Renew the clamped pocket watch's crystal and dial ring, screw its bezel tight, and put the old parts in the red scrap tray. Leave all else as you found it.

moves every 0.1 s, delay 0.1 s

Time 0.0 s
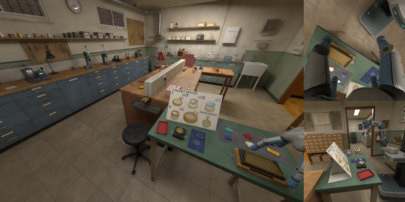C531 R632605302500600500421500562160t500407658i593500658m500593658r407500658e599558241

hold
B505500502
B516500507
B530500513
B543501519
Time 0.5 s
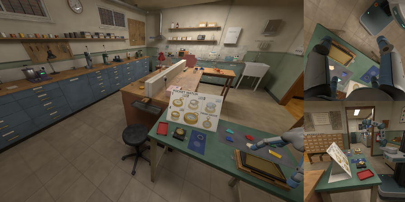C531 R632605302500600500422500562160t500407658i593500658m500593658r407500658e598558239

B551501523
B554501523
B552501522
B545501520
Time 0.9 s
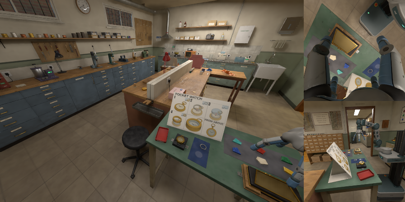C531 R632605302500600500421500562160t500407658i593500658m500593658r407500658e597558238

B534501514
B519500507
hold
hold
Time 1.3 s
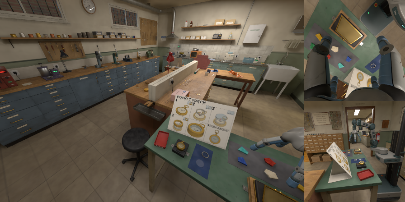C531 R632605302500600499421500562160t500407658i593500658m500593658r407500658e598558240

hold
hold
hold
hold
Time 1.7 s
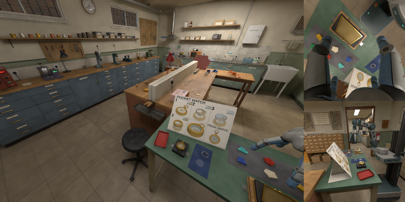C531 R632605302500600500421500562160t500407658i593500658m500593658r407500658e599558240

R496501503t500511500i490500500m500490500r510500500
R491503506500502500500t500512500i488500500m500488500r512500500
R483505510500511500500t500511500i489500500m500489500r511500500
R476506514501521500500t500511499i490500499m500490499r510500499
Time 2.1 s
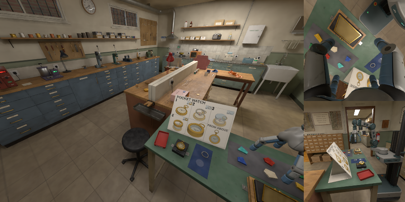C531 R630606303500600500424500565147t500418658i583500658m500583658r417500658e598558241

R468508519500528500500t500511500i490500500m500490500r511500500
R462510523500532500500t500511500i489500500m500489500r511500500
R459512525500533500500t500512500i489500500m500489500r511500500
R458512526500533500500t500511500i489500500m500489500r511500500
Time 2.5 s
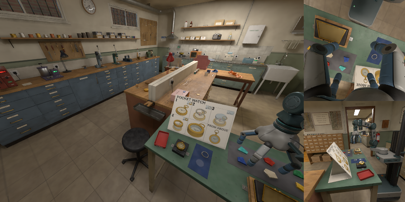C531 R615610312500600500458500591121t500431658i571500658m500571658r429500658e594557243

R457512527500533500500t500511500i489500500m500489500r511500500
R456511527500533500500t500512500i489500500m500489500r511500500
R455511526500532500500t500512500i489500500m500489500r511500500
R456511526501532500500t500510500i488500500m500488500r512500500e488501521
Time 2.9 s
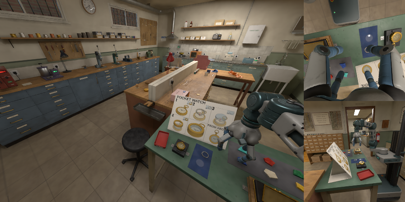C531 R596615323500600500507500600093t500446658i558500658m500558658r442500658e589557251

R457511527501532501500i489500500m500489500r511500500e486501522
R456510527501532501500t500505499i494500499m500494499r506500499e485501524
R457511526501533500500t500515496i480500495m500480495r521500495
R457512526501533500500t500501500i498500500m500498500r502500500
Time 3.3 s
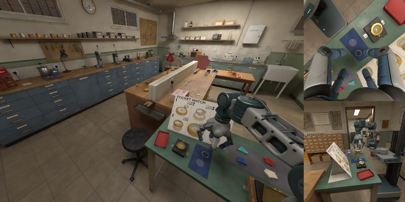C531 R577620335501600500554500584072t500456657i547500657m500547657r454500657e582558262

R457512527500533501500t500496501
R457513527500533501500
R460516525501532501500
R464519522501532500500
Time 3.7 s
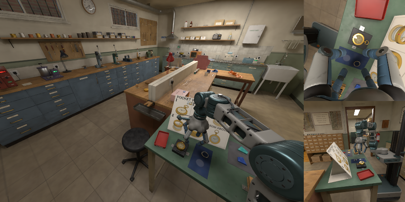C531 R558626346500600499588500548070t500455657i545500658m500545658r456500658e573560275

R475522515501533500500
R486524509501532500500
R495520503501525501500
R499513501501516501500
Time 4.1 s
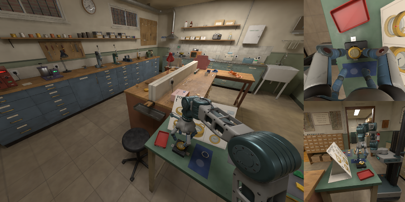C531 R548636352501600499600499502071t500455657i545500658m500545658r455500658e566562283

R500506500501508500500
hold
R500500499
hold
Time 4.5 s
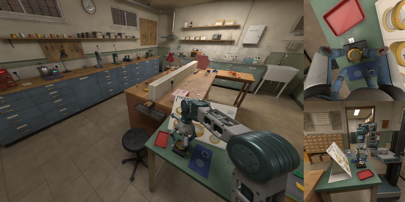C531 R548639352500600500600500491071t500455657i545500658m500545658r455500658e566562283

R501500500500502500500
R500502500500518501500
R500506500500534501500
R501512500500542500500
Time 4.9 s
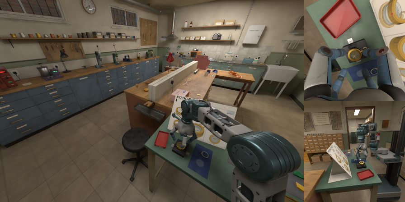C531 R548639352500600500596500473071t500455657i545500658m500545658r455500658e566562283

R501516500500543500500
R500518500500543500500e500502504
R501517500500541500500
R501511500500531500500
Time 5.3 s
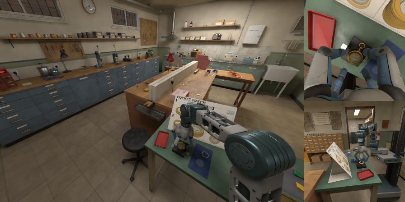C531 R548646352500600500561500421071t500455657i545500658m500545658r455500658e565562284

R499504500500520500500
R500502500500516500500e491497500
R501502501500515500500e479494499
R499502501500514500500e469494498
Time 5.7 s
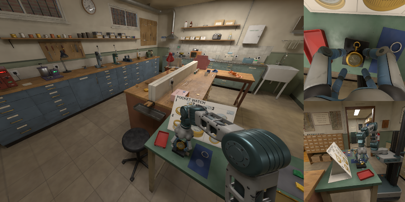C531 R548649353500600500532500405071t500455657i545500658m500545658r455500658e562562285

R499502499500512500500e468496498
R500501499500507500500
hold
hold
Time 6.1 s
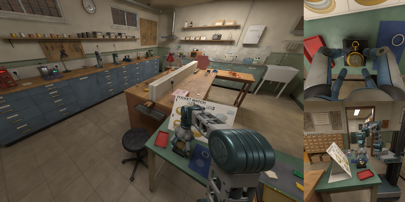C531 R548649353499600500518500402071t500455657i545500658m500545658r455500658e552560285

hold
R500503499t500501500i499500500m500499500r501500500
R501507499t500503500i494500499m500494499r506500499
R501509498t500504500i496500500m500496500r504500500
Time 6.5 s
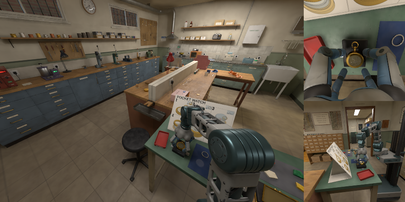C531 R548650352500600500518500402070t500455657i545500658m500545658r455500658e552560285

R501509499i495500499m500495499r505500499
Rt500500501i500500501m500500501r500500501
R500502500t500501500i500500501m500500501r499500500
Ri501500500m500501500r499500500
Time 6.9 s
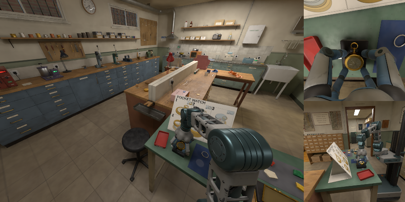C531 R549653352500600500518500402064t500458658i541500658m500541658r459500658e552560286

R500500499t500506500i494500500m500494500r505500500
Rt500505500r505500500
Rt500505500r505500500
Rt500501500i494500500m500494500r505500500
Ri497500500m500494500r502500500
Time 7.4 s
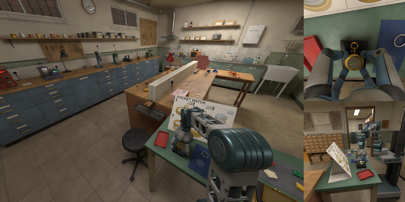C531 R549653352500600500518500402053t500463658i536500658m500535658r464500658e552560285

Rt500504499i495500498m500495498r504500499
Rt500507498i491500497m500491497r509500497
Rt500510497i487500495m500487495r513500496
hold
Rr512500496
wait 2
R500500500500479499500
R500500500500457499500
R500500500500448500500
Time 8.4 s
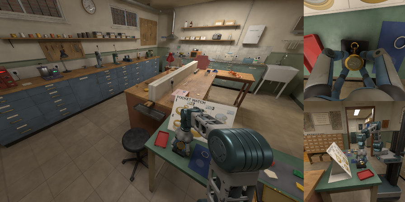C531 R549653352500600500530500405051t500465657i534500657m500534658r465500657e553560286

R499500500500447500500
R499500500500448500500
R499501500500448500500
R499500500500447501500
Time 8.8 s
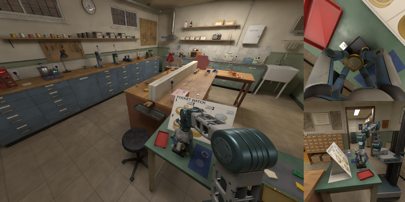C531 R549653352501600500589499454051t500464658i534500657m500534658r465500657e555561286

R499500500500447501500
R499500500500448500500
R499500499500448500500
R499500499500448500500
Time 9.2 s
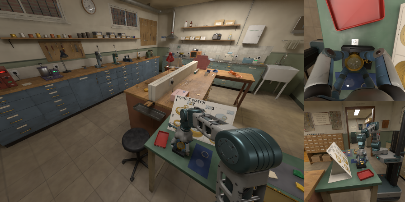C531 R548653352500600500595500531050t500465657i534500657m500534658r465500657e558561286

R499500499500448500500
R500500499500448500500
R499500499499447500500
R500500499499448500500
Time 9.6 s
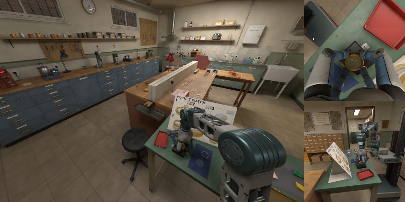C531 R548653352500600501546499589050t500465657i535500657m500534657r465500657e561561286

R500500499500448500500
R500500499500448500500
R500500499500448500500
R500500499500448500500
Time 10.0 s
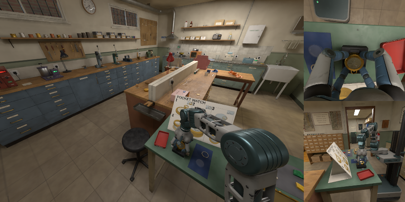C531 R548653352500600500469500595050t500465657i534500657m500534658r465500657e563562286

R501500499500448500500
R501500499500448499500
R500500499500448499500
R501500499500448500500
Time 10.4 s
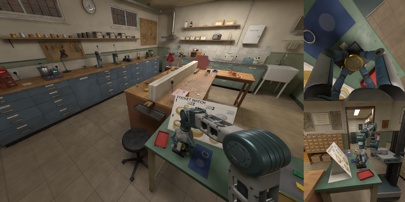C531 R548653352500600500411500545051t500465657i534500657m500535658r465500657e565563286

R501500500500448500500
R501500500500448500500
R501500500500448499500
R501500500500448499500
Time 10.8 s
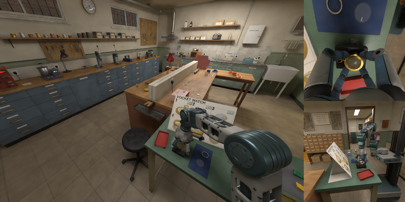C531 R549653352500600500405500468050t500465657i534500657m500534658r465500657e566564286

R500500500500448500500
R500500500500448500500
R500500500500452500500t500506498i491499498m500490497r509499497
R500500500500470500500t500502499i497500499m500497499r503500499
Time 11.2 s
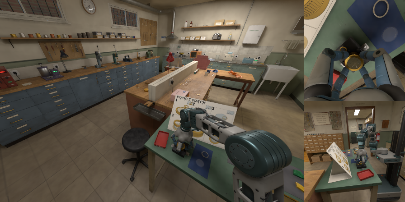C531 R549653352500600500456500410050t500465657i534500657m500534658r465500657e567565286

R500500500500489500500t500499500i501500500m500501500r499500500
Rt500497500i503500500m500503500r497500500
Rt500495500i505500500m500505500r495500500
Rt500494500i506500500m500507500r494500500
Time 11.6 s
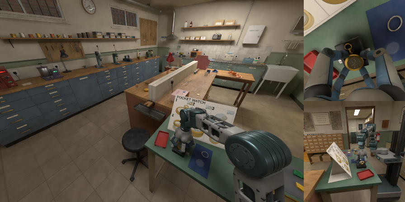C531 R549653352500600500482500402054t500463657i536500658m500536658r463500657e567565286

Rt500497500m500505500r496500500
hold
hold
hold
R500499500500504500500
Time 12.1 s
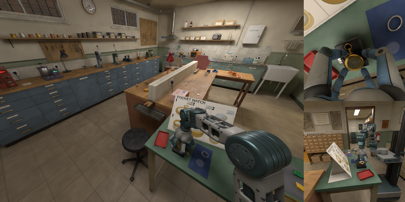C531 R549653352500600500481500402065t500458657i542500658m500542658r458500657e567565286

R500500500500522500500
R500500500500541500500
R500500500500550500500
R500500500500552500500
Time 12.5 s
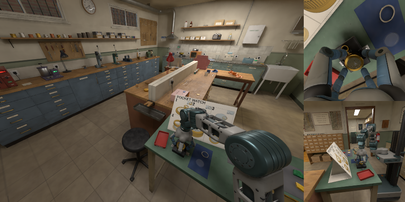C531 R549653352500600500451500413065t500458657i542500658m500542658r458500657e567565286

R500500500500552500500
R500500500500552500500
R500500500500552500500
R500500500500552500500
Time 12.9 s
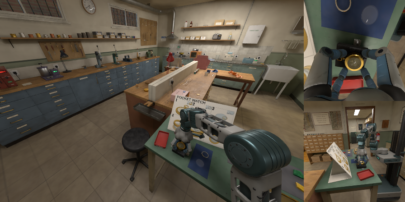C531 R549653352500600500404500473065t500458657i542500658m500542658r458500657e566564286

R500500500500552500500
R500500500500552500500
R500500500500552500500
R500500500500552501500e500500500
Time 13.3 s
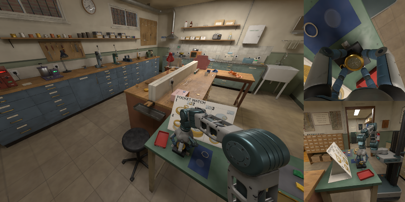C531 R549653352500600500413500549065t500458657i542500658m500542658r458500657e564563286

R500500500500552501500
R501500500500552500500
R500500500500552500500
R499500500500551500500
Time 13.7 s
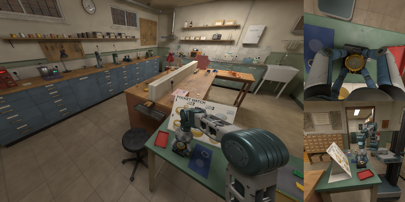C531 R549653352500600500474500597065t500458657i542500658m500542658r458500657e563562286

R500500499500551501500
R500500500500552500500
R500500500500552500500
R500500499500552500500
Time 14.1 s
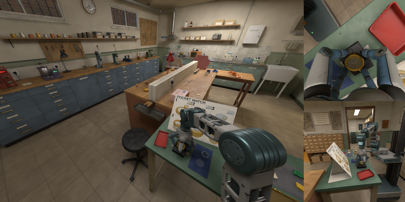C531 R548653352500600500550500587065t500458657i542500658m500542658r458500657e560561286

R500500499500552500500
R500500500500552500500
R500500500500552501500
R501500500500552500500
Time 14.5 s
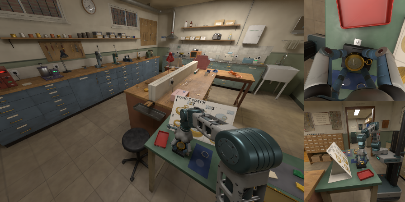C531 R548653352500600500597500526065t500458657i542500658m500542658r458500657e558561286

R500499500500552500500
R499499500500552500500
R500500500500552500500
R501501500500552500500t500505500i495500500m500494500r505500500
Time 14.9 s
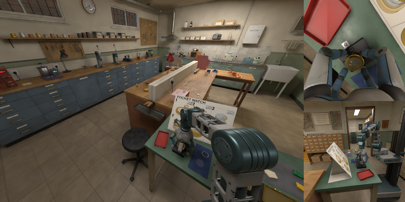C531 R548653352500600500586500449065t500458657i542500658m500542658r458500657e555560285

R500500500500551500500e496499499
R500500500500548500500t500505500i495500500m500494500r505500500
R500500500500530500500t500505500i495500500m500494500r505500500
Rt500505500i495500500m500494500r505500500
